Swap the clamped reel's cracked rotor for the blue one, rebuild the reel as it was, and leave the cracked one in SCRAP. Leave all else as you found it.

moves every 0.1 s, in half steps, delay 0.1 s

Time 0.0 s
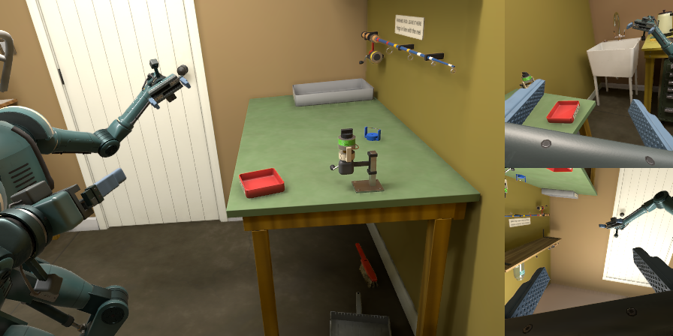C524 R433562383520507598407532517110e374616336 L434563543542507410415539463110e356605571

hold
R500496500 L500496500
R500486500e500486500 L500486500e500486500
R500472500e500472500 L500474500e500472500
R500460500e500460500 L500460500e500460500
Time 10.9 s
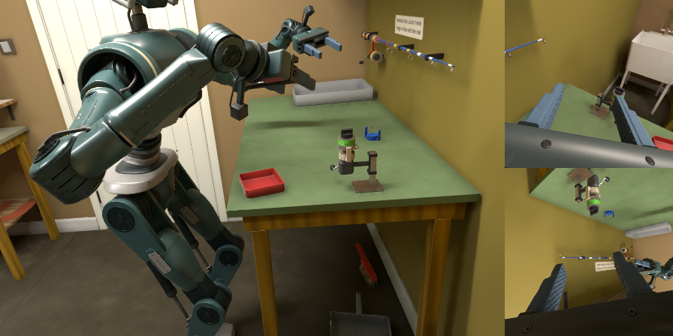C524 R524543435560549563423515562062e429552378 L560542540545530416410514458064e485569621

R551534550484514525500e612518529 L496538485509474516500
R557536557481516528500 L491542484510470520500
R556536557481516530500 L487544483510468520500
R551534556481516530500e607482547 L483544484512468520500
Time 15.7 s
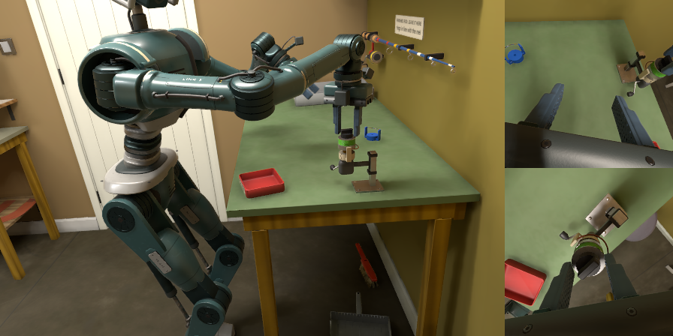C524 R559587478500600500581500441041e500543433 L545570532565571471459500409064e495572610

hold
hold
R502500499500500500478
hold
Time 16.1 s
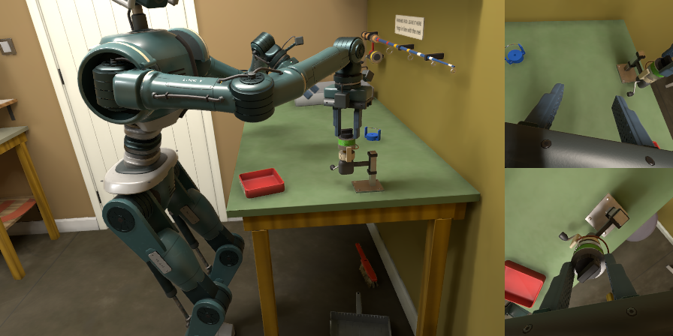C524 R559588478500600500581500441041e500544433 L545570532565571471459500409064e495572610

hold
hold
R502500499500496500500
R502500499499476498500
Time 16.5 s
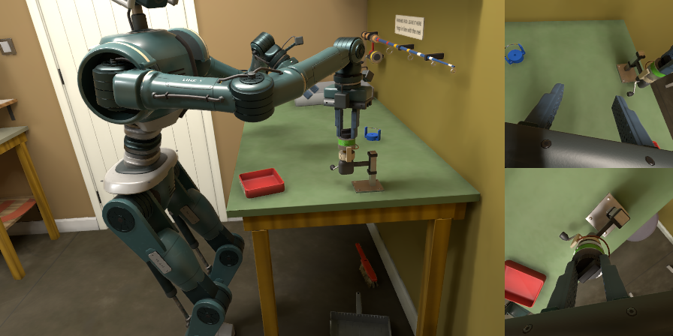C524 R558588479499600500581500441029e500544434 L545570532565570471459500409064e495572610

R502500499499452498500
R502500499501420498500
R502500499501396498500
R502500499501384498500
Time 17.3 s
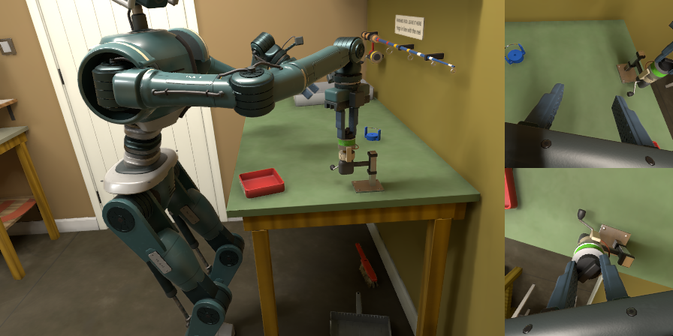C524 R558588479499600498581502558029e500542433 L545570532565571471459500409064e495573610

R502498499506384498500
R502498499506382498500
R502498499506384500500
R502498499506382500500
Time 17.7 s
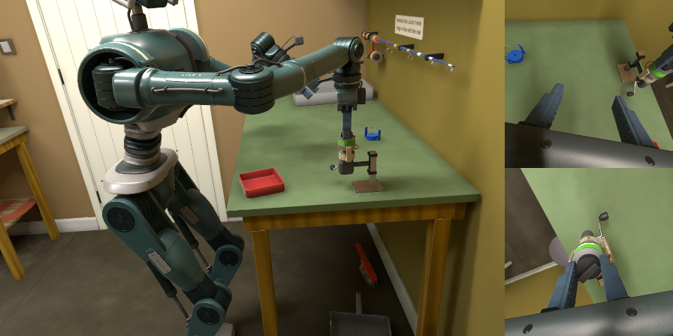C524 R558588478500600498511502599029e500540433 L545570532565570471459500409064e495572610

R502498499506384500500
R502498501507384502500
R502498501507384502500
R502498501505382503500
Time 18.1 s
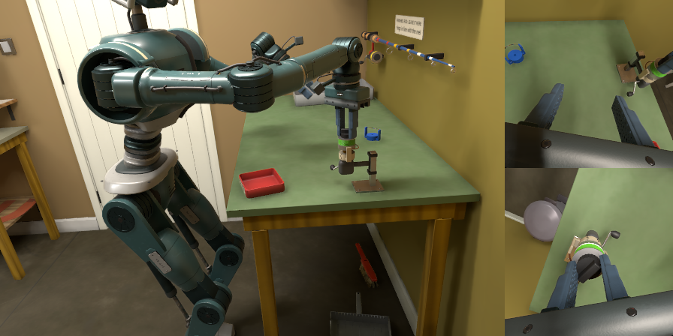C524 R559588478501600498434503575029e500539432 L545570532565570471459500409064e495572610

R502498501505382503500
R502498501505382503500
R502498501503382503500
R502498501503382503500
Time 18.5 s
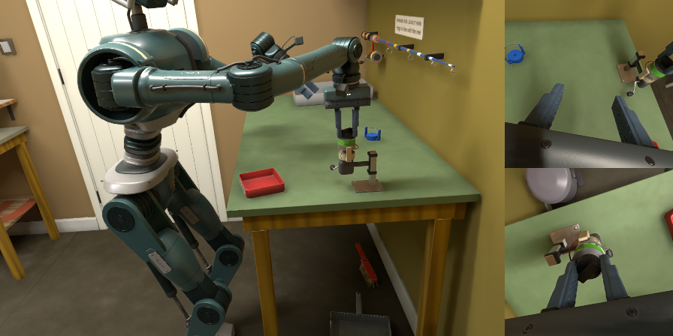C524 R559588478502600499400502500029e500538432 L545570532565570471459500409064e495572610

R502498499503384503500
R502498499501384504500
R500498500501382504500
R500498500501382502500
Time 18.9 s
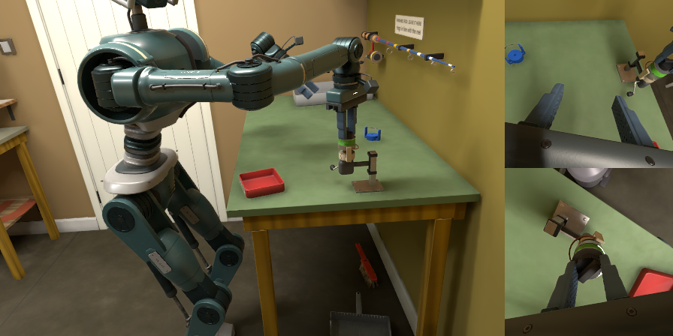C524 R559588478501600500433501426029e500538431 L545570532565570471459500409064e495572610

R500498500501384502500
R502498499501384502500
R502498499500388500500
R502498499500406500500
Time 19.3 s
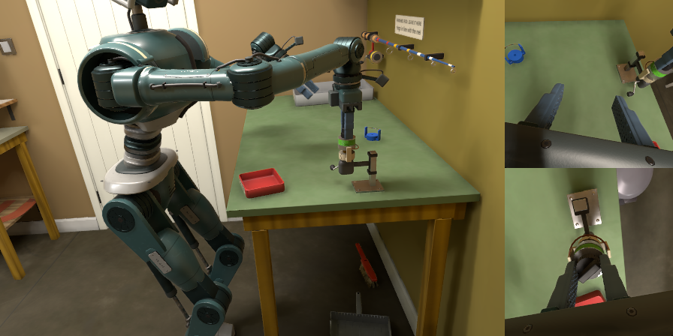C524 R559588478501600500510500400029e500537432 L545570532565570471459500409064e495572610

R502498499500430500500
R502498499500462500500
hold
R502498499500498500500
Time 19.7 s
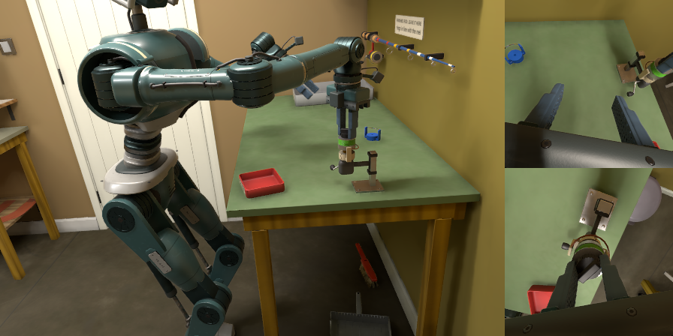C524 R559588478500600500549500413029e500537432 L545570532565571471459500409064e495572610

hold
hold
R500500500500500500500
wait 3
R500500500500524500510
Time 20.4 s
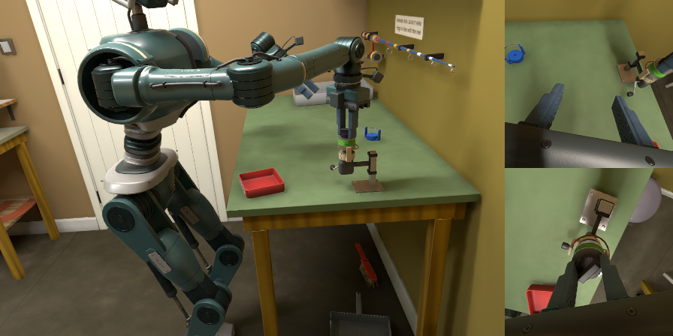C524 R559588478500600500550500413029e500537432 L545570532565571471459500409064e495572610

R502498499500552500509
R502498499501582502500
R500500500499602502500
R498502501499614502500
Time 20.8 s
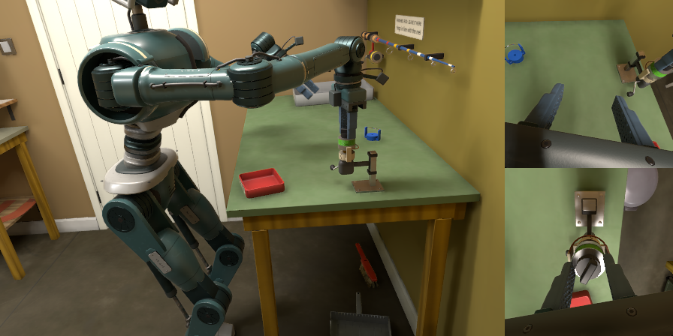C524 R559588478500600500510500400038e500537432 L545570532565571471459500409064e495572610

R500500500498616501500
R500500500500616500500
R501500502500616500500
R500500500499616502500
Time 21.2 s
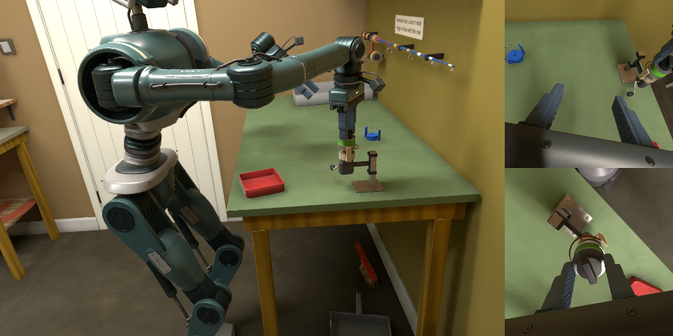C524 R559588478500600500433500426038e500537432 L545570532565571471459500409064e495572610

R500498500499618502500
R500500500498618501500
R500500500500616500500
R500500500500618500500
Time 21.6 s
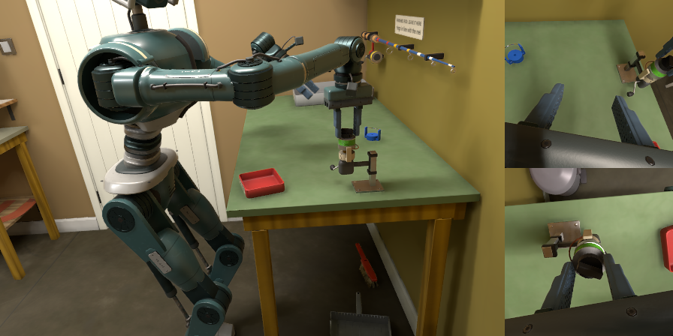C524 R559588478500600500400500500038e500537432 L545570532565571471459500409064e495572610

R500500500498618501500
R500500500499616502500
R500500500501616502500
R500500500500616500500
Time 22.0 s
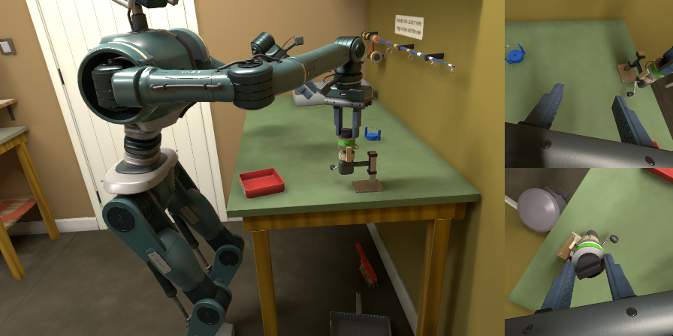C524 R559588478500600500433500575038e500538432 L545570532565571471459500409064e495572610

R500500500498616501500
R500500500499616502500
R500500500499618502500
R500500500498618501500e498512501
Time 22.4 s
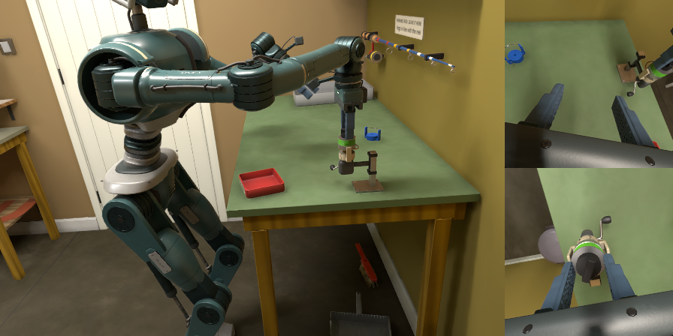C524 R559588478500600500510500599038e500538432 L545570532565571471459500409064e495572610

R500500500498618501500
R500502500501616502500
R500500500501616502500
R499500498498618501500
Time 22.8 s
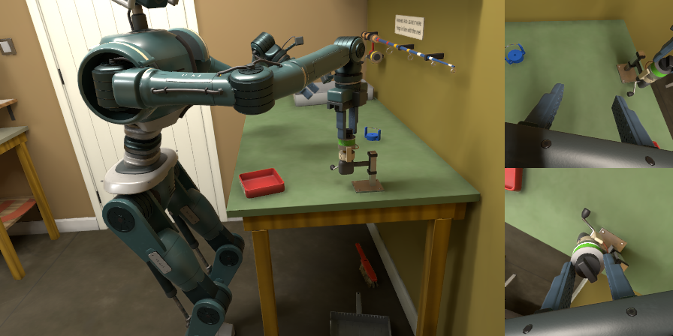C524 R559588479500600500581500559038e500540433 L545570532565571471459500409064e495573610

R500500500498618501500
R500500500499616502500
R500500500501614502500
R500500500500596500500
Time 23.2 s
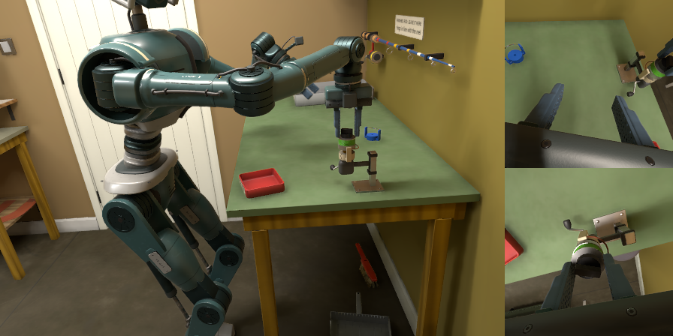C524 R559588478500600500598500480038e500541433 L545570532565571471459500409064e495573610

R500500500500564500486
R500500500500514500500
R500500500500466500500
R502500499500422500500
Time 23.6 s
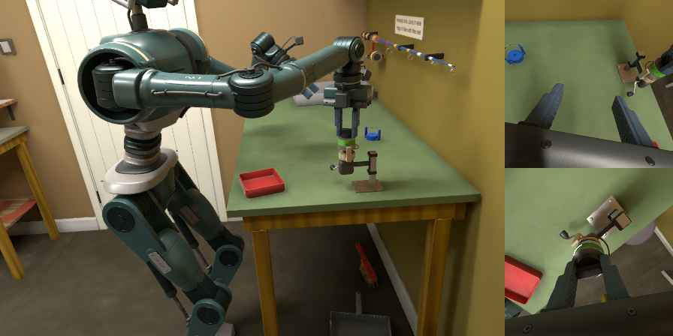C524 R559588479500600500586500450030e500542433 L545570532565570471459500409064e495573610

R502500499499396498500
R502500499501386498491
R502500499501382498500
R502500499501382498500
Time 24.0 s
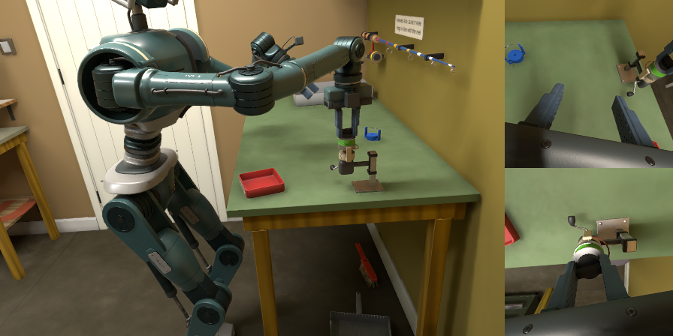C524 R558588479499600500598501520029e500541433 L545570532565570471459500409064e495573610

R502500499501384498500
R502500499503384497500
R502500499503384497500
R502500499503382497500
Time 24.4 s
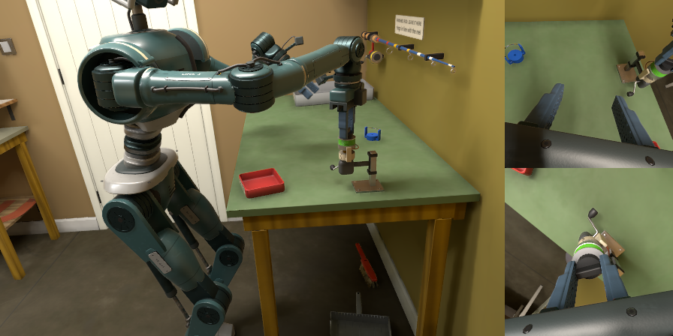C524 R558588478499600499551501586029e500539433 L545570532565570471459500409064e495573610

R502500499504382499500
R502500501506382498500
R502500501506382498500
R502500501506384500500
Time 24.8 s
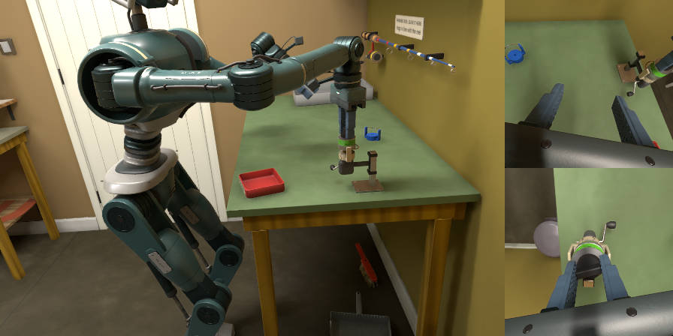C524 R558588478500600498470502595029e500538433 L545570532565570471459500409064e495573610

R502500501506382500500
R502500501506382500500
R502500501506384500500
R502500501505384503500
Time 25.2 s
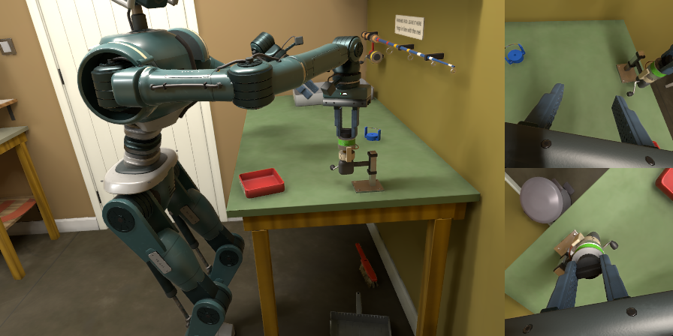C524 R559588478501600498409502541029e500537432 L545570532565570471459500409064e495573610

R502500501505382503500
R502500501505382503500
R501500502505382503500
R501500502503384503500
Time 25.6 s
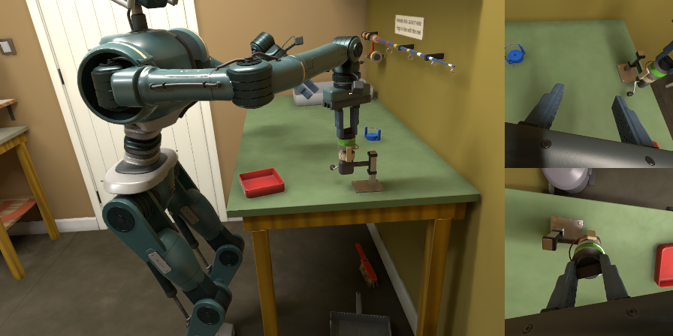C524 R559588478502600498408501460029e500537432 L545570532565570471459500409064e495573610

R501500502503382503500
R501500502503382503500
R500500500501384504500
R500500500501384504500
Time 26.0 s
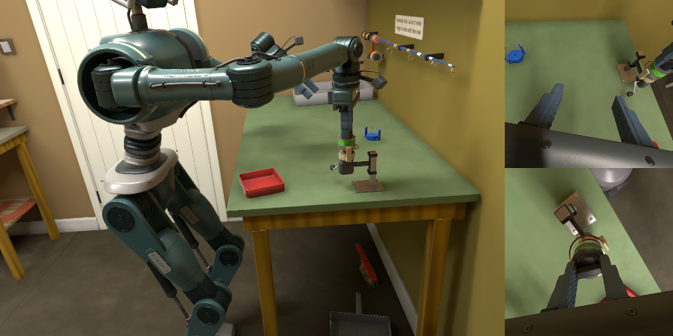C524 R559588478502600500469500405029e500537431 L545570532565570471459500409064e495573610

R500500500501388502500
R500500500501404502500
R500500500501430502500
R500500500501462502500
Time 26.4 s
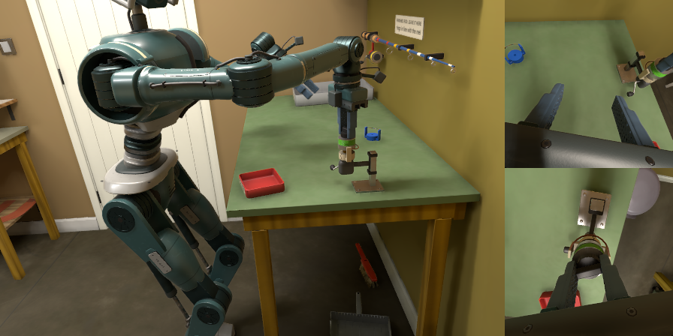C524 R559588478501600500540500408029e500536431 L545570532565570471459500409064e495573610

hold
hold
R502500499499522502510
R502500499499550502509
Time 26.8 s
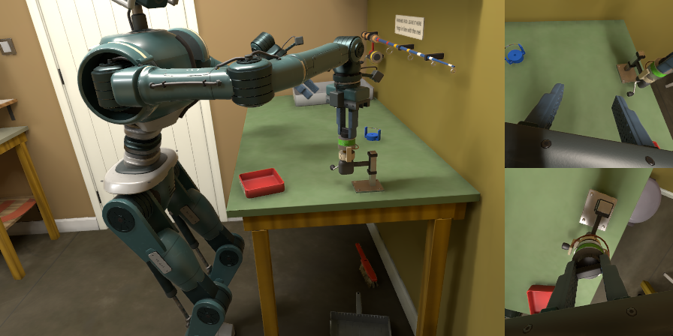C524 R559588478501600500548500413029e500536431 L545570532565571471459500409064e495573610

R502500499499582502500
R500500500499604502500
R500500500499616502500
R500500500499618504500
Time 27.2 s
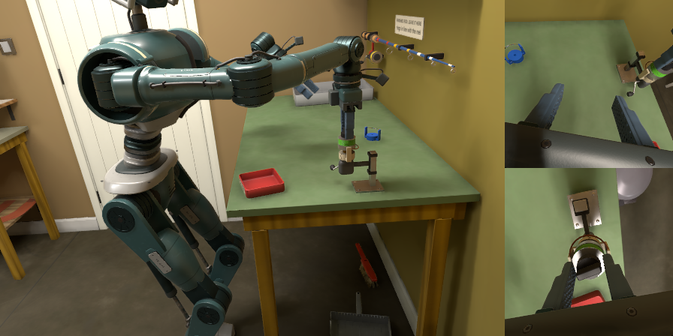C524 R559588478501600500490500401038e500536431 L545570532565571471459500409064e495573610

R500500500501618502500
R500500500501616502500
R498500501499616502500
R498500501499618502500
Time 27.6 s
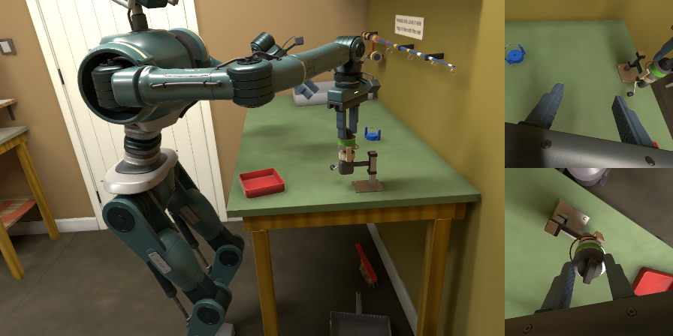C524 R559588478500600500419500441038e500536432 L545570532565571471459500409064e495573610

R500500500498618501500
R500500500500616500500e499510498
R500500500500616500500
R500500500499616502500
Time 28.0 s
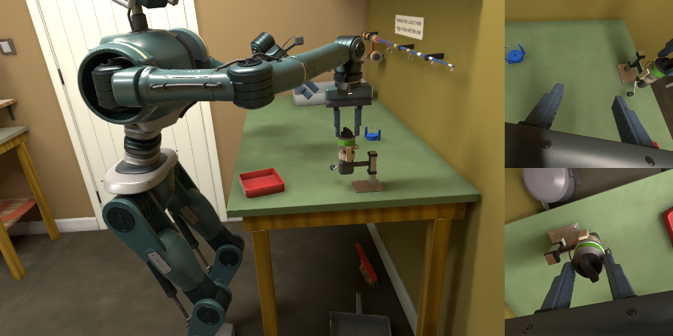C524 R559588479500600500402500521038e500537432 L545570532565571471459500409064e495573610

R500500500499616502500
R500500500498616501500
R500500500498618501500
R500500500500618500500
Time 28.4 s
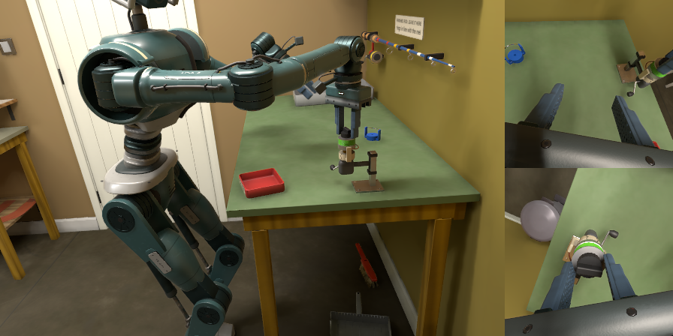C524 R559588478500600500450500586038e500538432 L545570532565571471459500409064e495573610

R500500500500618500500
R500500500499616502500
R500500500499616502500
R500500500498618501500
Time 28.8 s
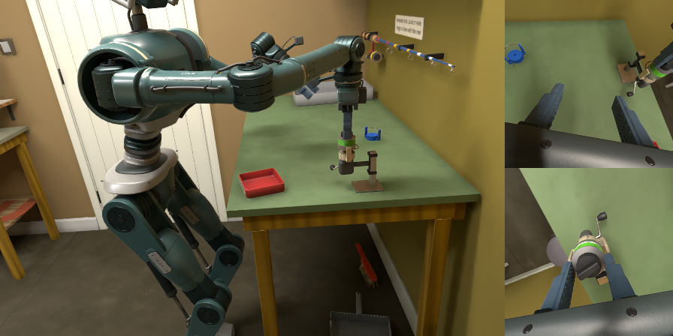C524 R559588478500600500531500595038e500539432 L545570532565571471459500409064e495573610

R500500500500616500500
R500500500500616500500
R500500500499616502500
R500500500499618502500
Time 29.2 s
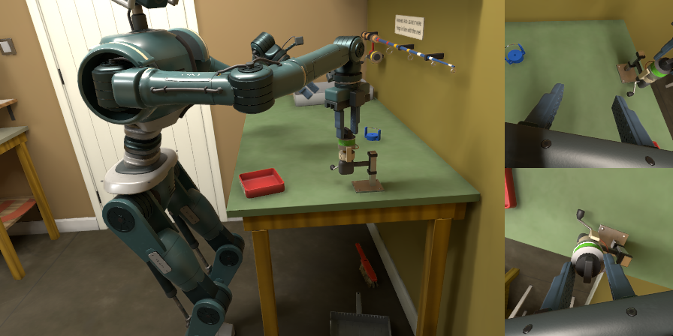C524 R559588478500600500591500541038e500540432 L545570532565571471459500409064e495573610

R500500500501618502500
R500500500500612500500
R500500500498594501500e499512502
R500500500499566502485
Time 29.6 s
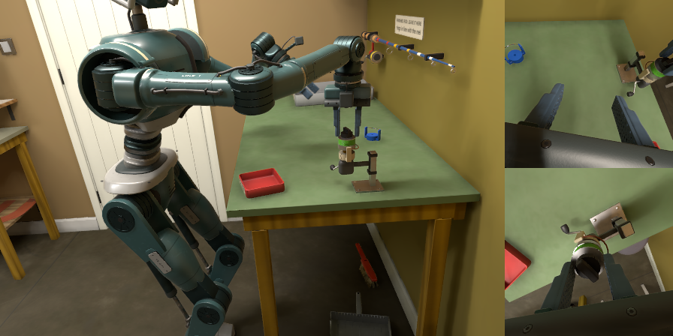C524 R559588478500600500592500462038e500540432 L545570532565571471459500409064e495573610

R500502500501514502500
R502500499500464500500
R501500498501422498500
R502500499501398498500
